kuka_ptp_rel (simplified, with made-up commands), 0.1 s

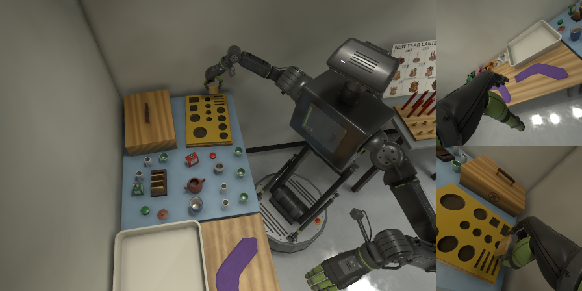R joints -40 26 77 114 59 -80 -10, 144 -618 152, 1 0 -100, 84 -54 1, 32, tips 15 13 124, 16 77 126, 6 45 63, -10 43 56, -22 42 51. L joints 47 69 -16 117 78 -91 17, 434 337 344, -1 1 -100, -96 29 1, 96, tips 15 12 123, 21 -106 124, 4 -106 125, -13 -107 122, -28 -104 102. Torso joints 461. Base. Camera 773 257 1236, -33 -43 -84, -80 60 0

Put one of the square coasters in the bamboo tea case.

R: PTP_REL {A1 -0.15, A2 -1.29, A3 0.12, A4 -2.33, A5 0.66, A6 1.69, A7 -3.30}
R: GRIP(17.4)
